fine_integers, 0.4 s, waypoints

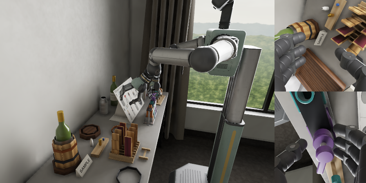R 481 -167 938, 3 -3 -100, 97 -26 3, 44, tips 0 -31 145, 23 29 147, 0 31 146, -23 29 147. L 565 381 1132, 59 18 -79, -73 -30 -61, 48, tips 0 34 145, 23 -32 147, 0 -32 147, -23 -32 147. Base. Camera 299 1258 1533, 21 -91 -36, -97 -24 3
48114,-16741,93773,24606,18885,23,4417,0,-3103,14493,2303,2910,14673,0,3083,14640,-2303,2929,14684,56487,38114,113172,-21168,14585,-5541,4768,0,3376,14508,2303,-3166,14663,0,-3162,14674,-2303,-3200,14675,0,0,0

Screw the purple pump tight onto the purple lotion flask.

48647,-16734,98232,23631,20631,43,4319,0,-3121,14487,2303,2908,14642,0,2982,14631,-2303,2908,14653,56495,38127,113154,-21166,14587,-5536,4758,0,3388,14506,2303,-3171,14659,0,-3174,14670,-2303,-3221,14675,-12,1,-1
